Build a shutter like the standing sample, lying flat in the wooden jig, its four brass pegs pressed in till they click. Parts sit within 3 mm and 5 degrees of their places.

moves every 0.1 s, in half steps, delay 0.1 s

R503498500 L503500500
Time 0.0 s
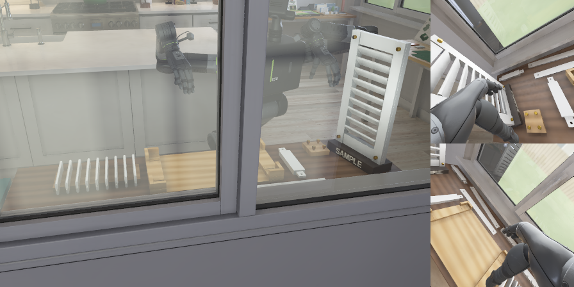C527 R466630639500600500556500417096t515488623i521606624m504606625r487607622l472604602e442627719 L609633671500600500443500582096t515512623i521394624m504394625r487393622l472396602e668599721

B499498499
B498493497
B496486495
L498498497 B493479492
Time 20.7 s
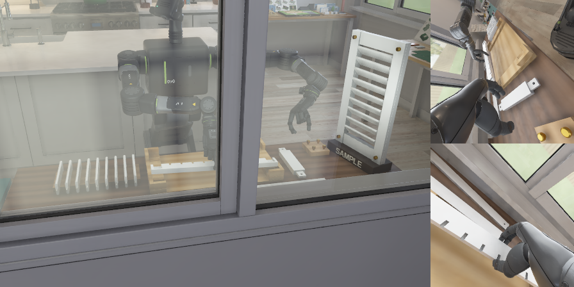C527 R499695601495600499523500403037t515521624i523573625m506573625r490543556l478542551e416645636 L591685660517591462592500540061t515491624i524415626m506415625r490460566l478461560e585633758

R498502501511500501500
R500514500
R500524500
R502520503t503541484i498478494
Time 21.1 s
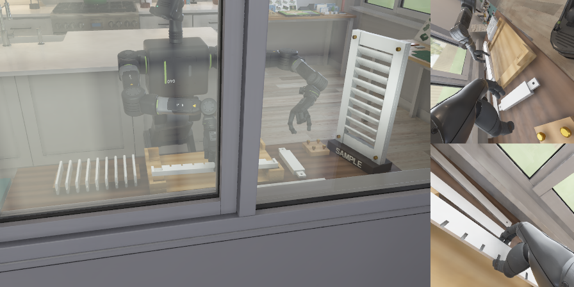C527 R499699601495600504523505403037t515521624i523573625m506573625r490543556l478542551e417647636 L591685660517591462592500540061t515491624i524415626m506415625r490460566l478461560e585633758

R505512503500502497500
R504512502502502493500
R499516498501500492500
R499510493
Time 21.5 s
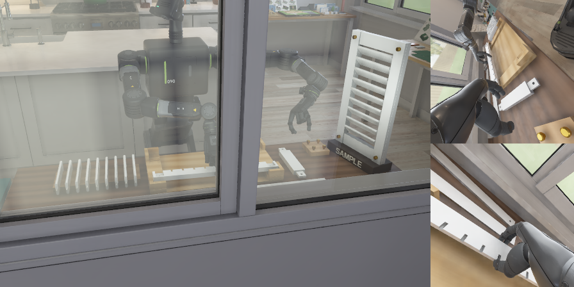C527 R500703601498600505523505403037t513521624i523572626m506573625r490543556l478542551e416649637 L591685660517591462592500540061t515491624i524415626m506415625r490460566l478461560e585633758

R500502487
R500502490
R498508497
R496512501
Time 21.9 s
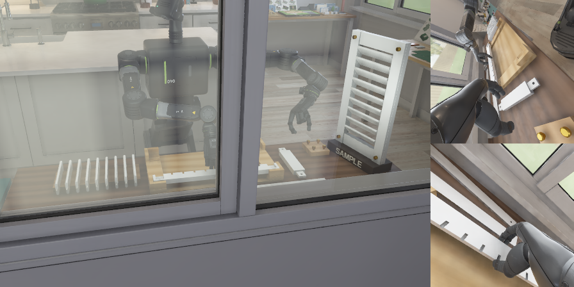C527 R501704599499600505523505403036t515521624i523572626m506572625r490543556l478542551e417650637 L591685660517591462592500540061t515491624i524415626m506415625r490460566l478461560e585633758

R496512501
R497506502
hold
hold
Rt502522495i499489498m500490497
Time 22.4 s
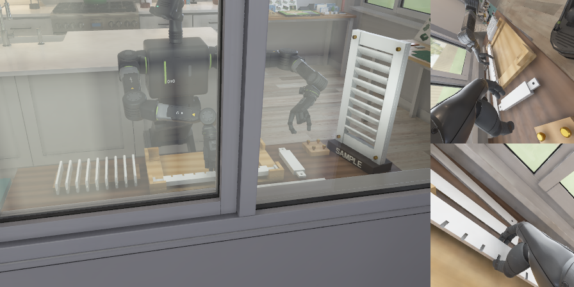C527 R500706599499600504523504403037t515521624i523573626m506573625r490543556l478542551e417651638 L591685660517591462592500540061t515491624i524415626m506415625r490460566l478461560e585633758

R498500501t501500500i500499500m500499500
R498498501t500499500i500501500m500501500
R497494502t500499500i500502500m500502500
R497478502t500499500i500502500m500502500
R496458501i500502500m500502500
R488434494t500492500i500507500m500507500r500498504l500499503e490462487
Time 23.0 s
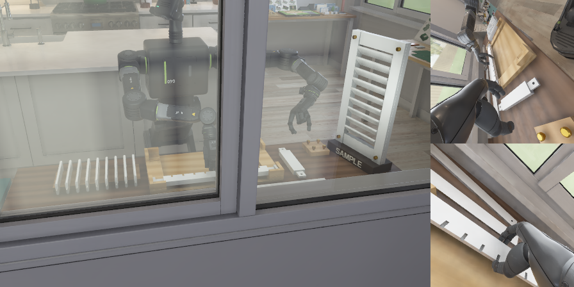C527 R500705599499600504523505403043t515517625i523575626m506575625r490543556l478542551e416651637 L591685660517591462592500540061t515491624i524415626m506415625r490460566l478461560e585633758

R474424487496500498500t500494500i500506500e478458485
R445442470490500497500i500503500m500503500r500498507l501498506e446472484
R417474454485500497500t500500499l501499503e420492487
R402494445483500495500t500501500r500500504e406502491
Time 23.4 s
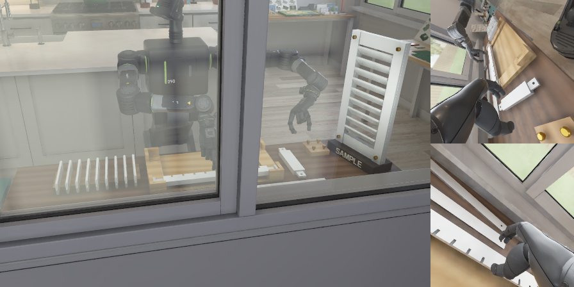C527 R495691596500600501523501403054t515512625i523581626m506581625r490541560l478540554e410643634 L591685660517591461592500540061t515491624i524415626m506415625r490460566l478461560e585633758

R402496445483498495500r500500502l500500502e408502497
R402496445482500497500r500500502e408504504
R405496445481500495500r500500502e412504509
R404496444481500495500l500500502e413502513
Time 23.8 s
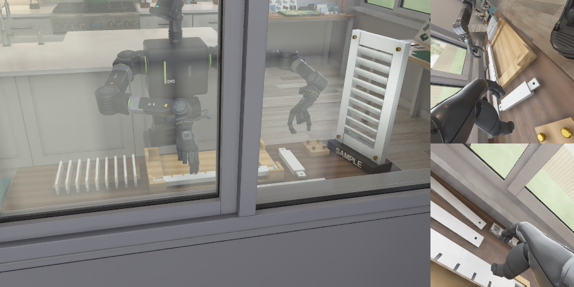C527 R474690583503599488523487404053t515513625i523581626m506581625r490540565l478540558e390644634 L591685660517591462592500540061t515491624i524415626m506415625r490460566l478461560e585633758

R402496445482500497500e417502518
R402494445483500495500l501500501e422502521
R402496445482498494500e425502524
R404496444481498495500e432502526
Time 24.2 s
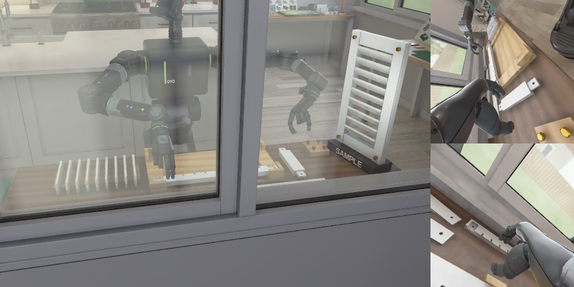C527 R454690571506596474523474406053t515513625i523581626m506581625r490541566l478540559e372644638 L591685660517591462592500540061t515491624i524415626m506415625r490460566l478461560e585633758

R405498445481500495500e440504527
R406510447483500495500
R417528454485500497500
R447558468488500497500
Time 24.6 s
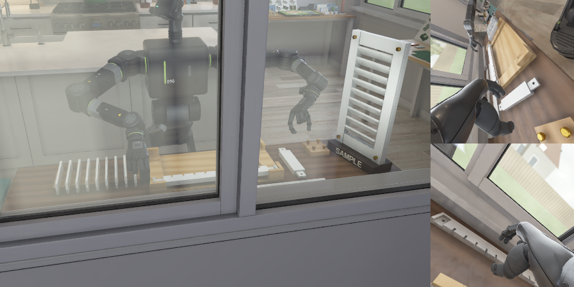C527 R434690559510592462523461411053t515513625i523581626m506581625r490541566l479540559e359645643 L591685660517591462592500540061t515491624i524415626m506415625r490460566l478461560e585633758

R478578489
R494574499
R500546500e511522501
R498522501
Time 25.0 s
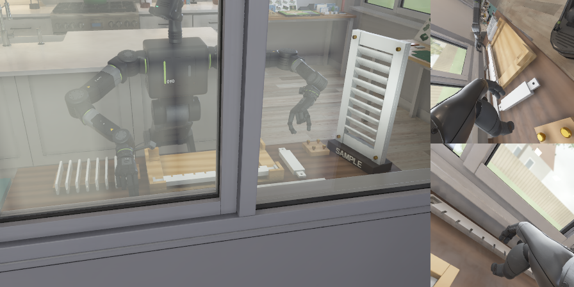C527 R427704554511590458523456413053t515513625i523581626m506581625r490541566l479540559e358654646 L591685660517591462592500540061t515491624i524415626m506415625r490460566l478461560e585633758

hold
hold
R498498501
Rt501509500i498509500m498509500
Rt502522501i497507501m498518501
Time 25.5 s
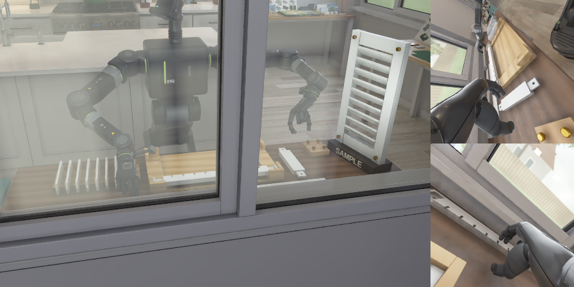C527 R427707554511590457522456413053t515513625i523581626m506581625r490541566l479540559e358655646 L591685660517591462592500540061t515491624i524415626m506415625r490460566l478461560e585633758

Rt504532495i498507500m499518500
Rt506538485i499505500m500516499
Rt507537480i500506500
Rt507532475
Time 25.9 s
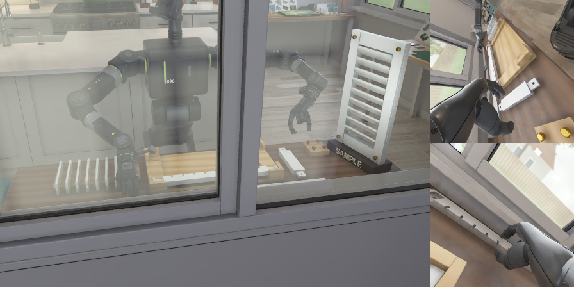C527 R427707554511590457522456413035t519546620i521590626m504601626r490541566l479540559e358655646 L591685660517591462592500540061t515491624i524415626m506415625r490460566l478461560e585633758

Rt505525475i500504500
Rt503515482i500505499
Ri500505499
Ri500504499
